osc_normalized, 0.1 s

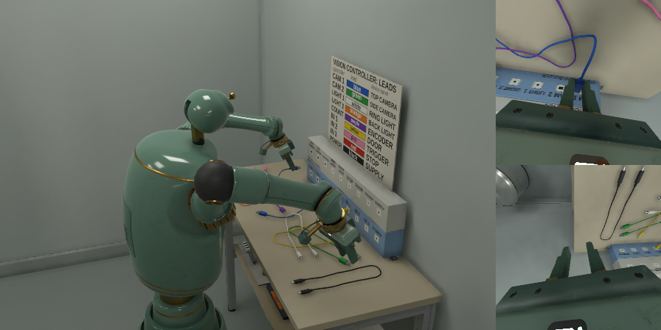R 409 -429 1017, 41 10 -91, -24 97 0, 31. L 570 388 902, 42 -6 -91, 12 99 -1, 15. Base. Camera -135 -1414 1766, 25 88 -40, 96 -28 -3

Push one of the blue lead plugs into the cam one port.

[0.000, 0.000, 0.000, 0.000, 0.000, 0.000, 0.44, 0.081, 0.030, -0.076, -0.004, -0.001, 0.050, 1.00, 0.000, 0.000, 0.000]
